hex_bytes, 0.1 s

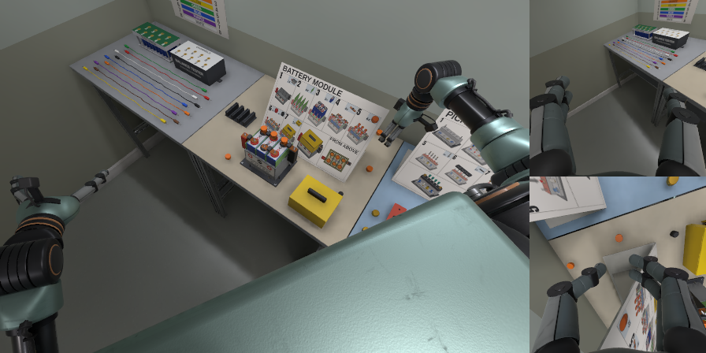R 416 601 511, -1 100 4, -78 2 -63, 31, tips 0 -25 145, 12 24 146, -12 23 146. L -446 451 263, -40 37 84, 91 25 32, 126, tips 0 75 145, 12 -74 147, -12 -74 147. Base. Camera 801, 0 86 51, 100 0 0

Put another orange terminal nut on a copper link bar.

8158049307E280F76AC08800800800800800800800800800800800800800800800000800800800800800800800800800800800800
